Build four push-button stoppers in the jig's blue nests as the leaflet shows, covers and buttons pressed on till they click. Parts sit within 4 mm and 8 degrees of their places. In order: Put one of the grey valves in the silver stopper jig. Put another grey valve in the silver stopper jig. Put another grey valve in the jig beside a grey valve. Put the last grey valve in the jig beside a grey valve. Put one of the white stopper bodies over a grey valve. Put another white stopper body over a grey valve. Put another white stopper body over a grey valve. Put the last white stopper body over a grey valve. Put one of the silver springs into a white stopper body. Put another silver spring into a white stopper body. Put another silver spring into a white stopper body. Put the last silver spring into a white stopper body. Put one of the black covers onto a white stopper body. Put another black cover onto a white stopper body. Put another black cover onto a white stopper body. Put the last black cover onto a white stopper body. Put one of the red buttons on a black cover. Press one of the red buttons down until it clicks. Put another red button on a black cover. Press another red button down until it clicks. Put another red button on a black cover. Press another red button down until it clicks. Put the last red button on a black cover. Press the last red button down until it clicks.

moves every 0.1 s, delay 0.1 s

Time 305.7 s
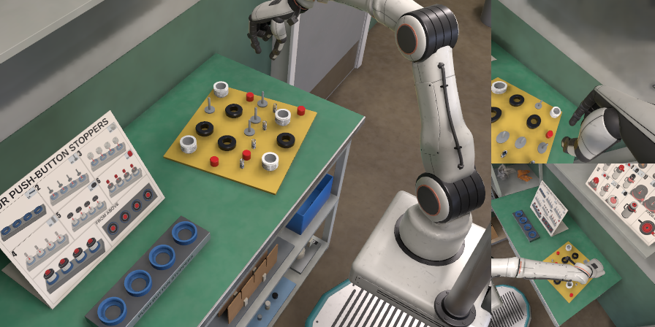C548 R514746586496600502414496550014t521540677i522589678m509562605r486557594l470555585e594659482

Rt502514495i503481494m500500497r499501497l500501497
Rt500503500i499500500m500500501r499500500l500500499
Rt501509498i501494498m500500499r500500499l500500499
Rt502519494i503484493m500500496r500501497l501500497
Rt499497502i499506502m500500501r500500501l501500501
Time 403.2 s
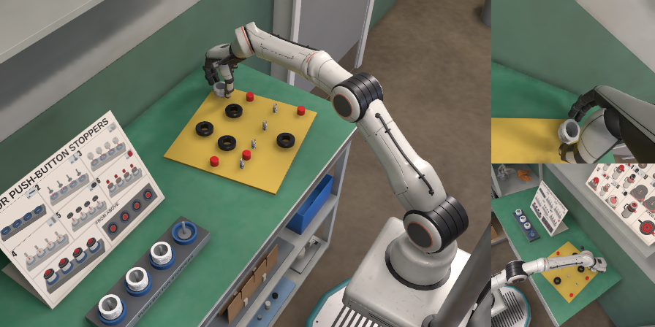C548 R478792599499600501442499582063t521524677i533608678m509609678r486557594l469555584e568714495

hold
Rt500503500i500497500m500497500
Rt500506500i500495500m500494500
Ri500495500
Rt500505500i500495500m500494500
Rt500505500i500495500m500494500
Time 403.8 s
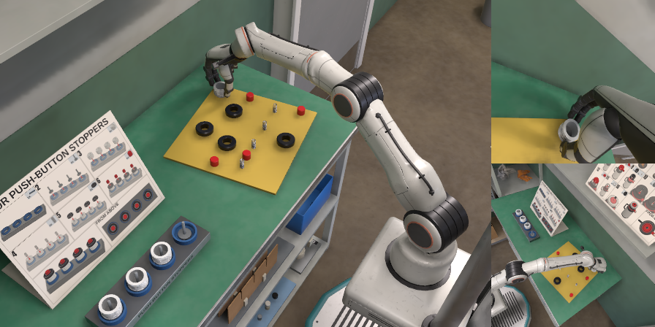C548 R478792599499600501442499582052t521530677i533603678m509603678r486557594l469555584e568714495

Rt500505500i500495500m500494500
Rt500505500i500495500m500494500
Rt500500499i500495500m500499500
Rt500505499i500499500m500498499l501500500
Rt501510498i500498499m500496498r500500497l501500498
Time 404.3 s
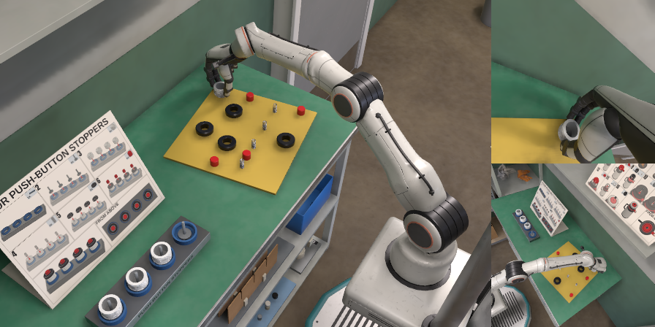C548 R478792599499600501442499582045t521531677i533597678m509598679r486557594l469555584e568714495

Rt501515497i500496498m500494497r500500496l501501496
Rt501514497i499495498m500493497r500500496
Ri499494499r500500496l501501496
R501497500r500500496l501501497
R501495500r500500496l501501497
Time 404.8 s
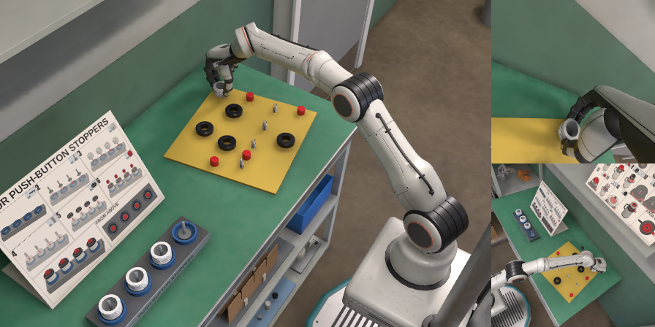C548 R478792599499600501442499582042t522534676i533598678m509598678r486557588l470557579e568714495

R501487499r500501496l500501497
R500477497
R499464491r499501496l500501497
R498458482
R497461469500499500500r499501497l500501497
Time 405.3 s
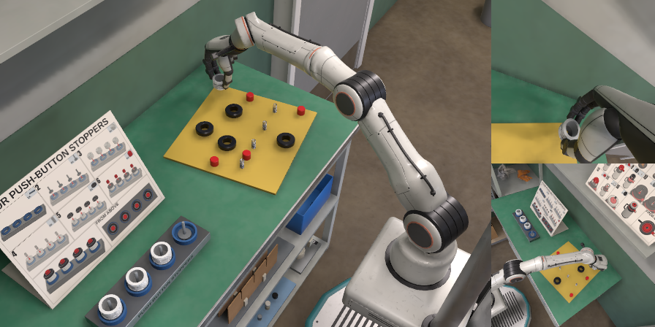C548 R478780596499600501442498582042t522534676i533597678m509598678r486558582l470558574e569711494

R496470457
R495480450500498500500r500502498l500501499
R494487446500497499500
R493494444499496499500
R493498445499496499500r499502499
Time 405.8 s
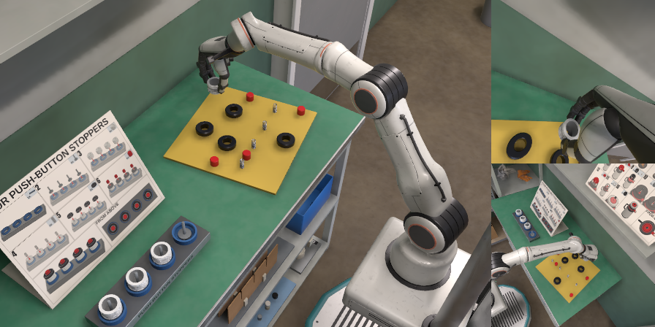C548 R475768572498600502439497579042t522534676i533597678m509598678r486560580l469560572e575694478

R494500444499496499500
R494500444499495499500
R493500444499495500500
R493500445499495500500
R494500445499495499500
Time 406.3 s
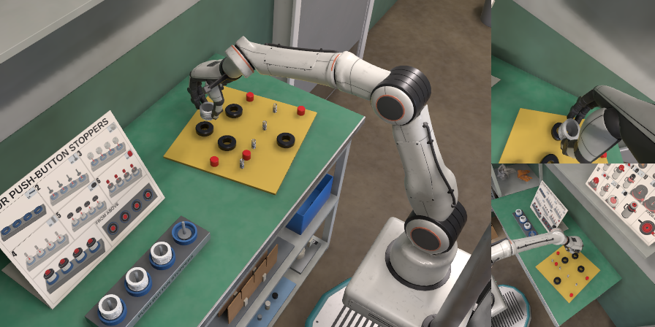C548 R472768541498600503433497574042t522534676i533597678m509598678r485561579l469560572e582684462

R494500444499495499500
R494499445499495500500
R494499445498494500500
R493500446498494499500
R493500445499495499500
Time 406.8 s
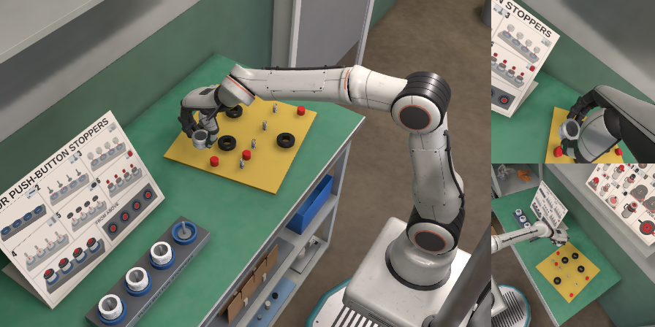C548 R469768511498600502426497567042t522534676i533597678m509598678r485561579l469560572e589679451

R494500445499495500500
R494499444499495500500
R494499445499495500500
R494500445499495500500
R494500446499496500500
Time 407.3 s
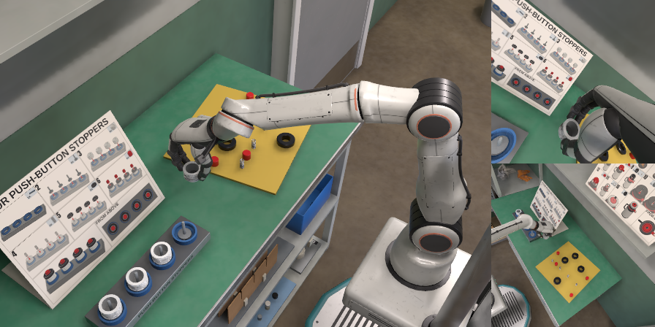C548 R465768481498600503420497560042t522534676i533597678m509598678r485561579l469560572e594677444

R494501446498497499500
R494502447498497499500
R494503452499497500500
R496505465
R499507479
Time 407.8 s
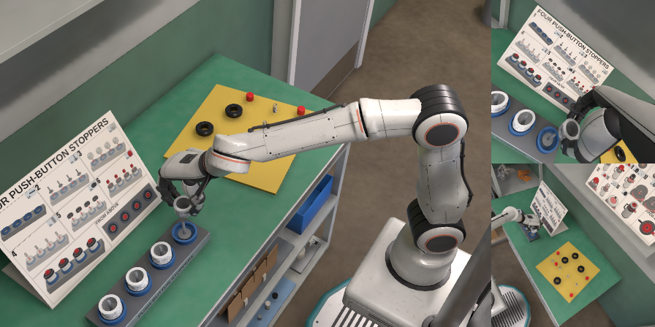C548 R462769453498600503417497556042t522534676i533597678m509598678r485561579l469560572e593677439

R500505491
hold
hold
hold
hold
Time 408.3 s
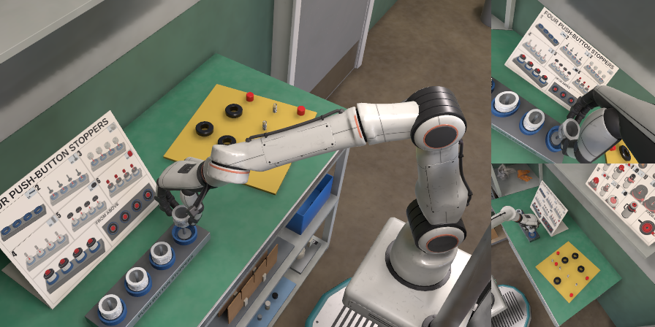C548 R462771449498600502417498556042t522534676i533597678m509598678r485561579l469560572e592677438

hold
R502499501
hold
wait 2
R501503501
R501509502
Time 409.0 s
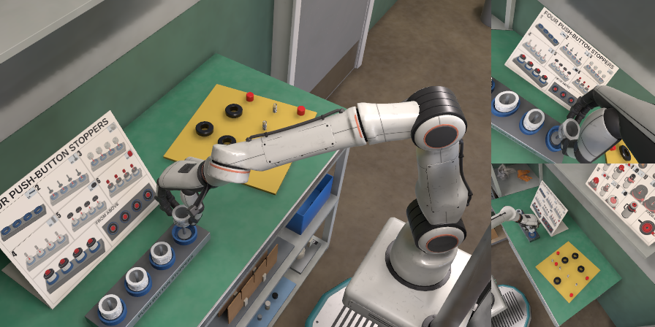C548 R462771449498600502417498556042t522534676i533597678m509598678r485561579l469560572e592677438

R501515501
R501517501
R501519500
R501519501
R501516500
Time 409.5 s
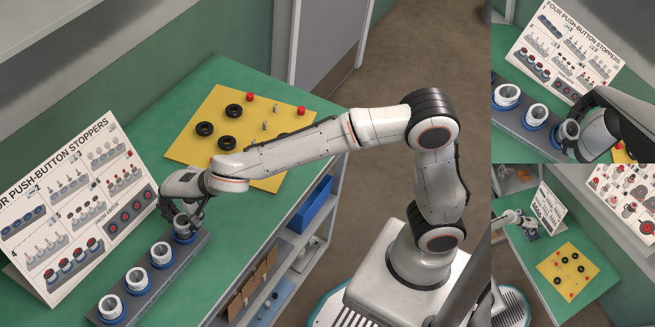C548 R462781449499600502417498556042t522534676i533597678m509598678r485561579l469560572e589678438

R502513500
R502507500
hold
Rm499494499
R501499501
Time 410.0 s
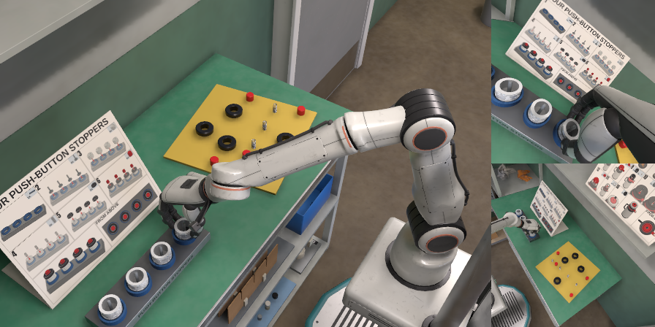C548 R462785449498600502417498556042t522534676i533597678m509598678r485561579l469560572e587678437

Rt500510498i500495499m500495499
Rt500503499i500498499m500498499
Rt500499500i500501500m501500499
Rt500499500i500502500m500501499
Rt500499500i500502500m500502500
Rt500498500i500503500m500503500
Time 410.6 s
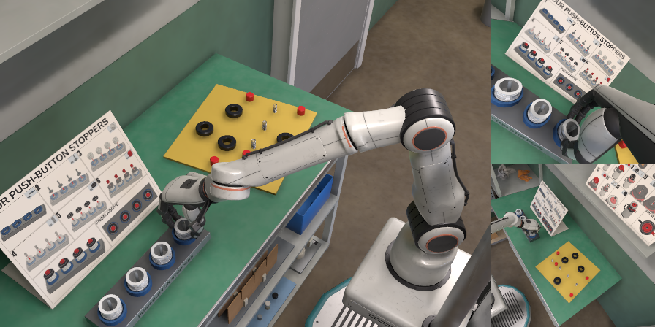C548 R462785450498600502417498556045t521532677i534599678m509599678r485561579l469560572e587678437

Rt500495500i500506500m500506500r500499502l500499502
Rt500494500i500506500m500506500l500500504
Rt500496500r500497508l500498505
Ri500502500m500502500r500498505l501497508
R501498500r501496506
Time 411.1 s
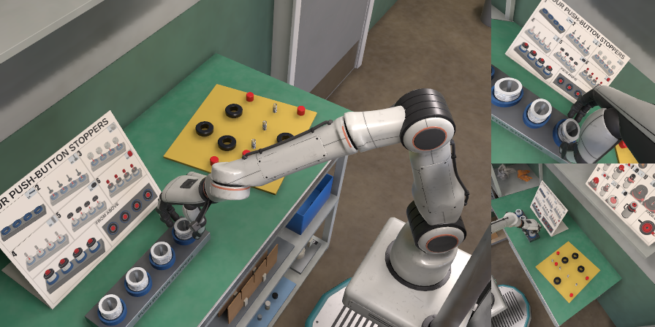C548 R462785450498600502417498556058t521526676i534606678m509606678r485559583l468559576e587678438

R501491500r501498505l501500503
R503483503500499500500l501500502
R510482516500498500500r500500503l501500502
R518487530500497500500r500501502l501499503
R523491540499496500500r499501502
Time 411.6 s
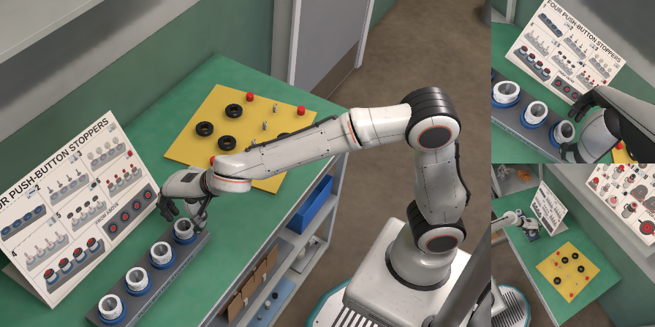C548 R463780452499600502416498555059t521526676i534606678m509607678r486556591l470556583e591677438

R526495543500494500500r499501502
R526497544500493501500
R526498543500492501500
R525498541501492500500
R523499538501492500500
